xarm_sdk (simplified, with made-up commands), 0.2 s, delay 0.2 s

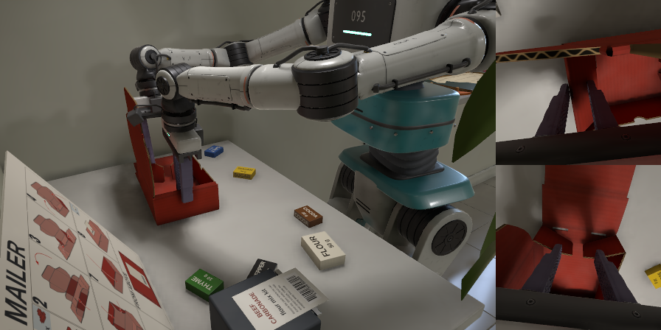R 554 -234 875, -5 21 -98, -99 -13 2, 55. L 530 -38 864, 2 -13 -99, 13 -98 13, 30. Base. Camera 604 661 1256, -28 -86 -43, -95 32 -2
right.set_servo_cartesian([554.1, -233.8, 874.6, 178.8, 12.1, -82.9])
right.set_gripper_position(365)
left.set_servo_cartesian([530.5, -38.0, 863.6, 172.6, 0.0, 7.6])
left.set_gripper_position(200)
base.move(0.0, 0.0, 0.0)

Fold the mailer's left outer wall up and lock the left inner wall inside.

right.set_servo_cartesian([550.4, -235.5, 857.3, 176.7, 11.5, -83.3])
left.set_servo_cartesian([519.9, -41.2, 839.5, 180.0, -12.4, 7.7])
left.set_gripper_position(198)
